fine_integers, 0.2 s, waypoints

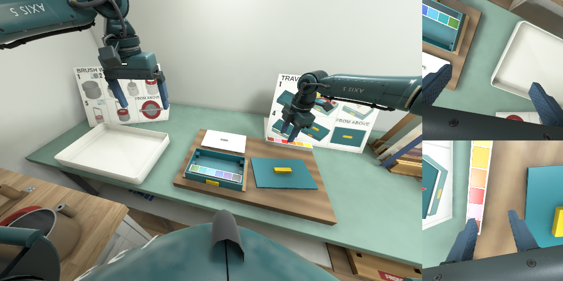R 562 -266 110, 0 -1 -100, -98 -21 0, 44. L 454 220 287, 0 0 -100, 0 100 0, 110. Base. Camera 112 6 480, 73 6 -68, 8 -100 0
56234,-26566,11010,24380,-19738,136,4429,45425,21971,28723,-6,31411,-11,11000,0,0,0

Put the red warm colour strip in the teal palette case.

57810,-29368,10920,21445,-22886,108,4429,45421,21952,28735,-4,31412,-7,11000,-16,-14,-1
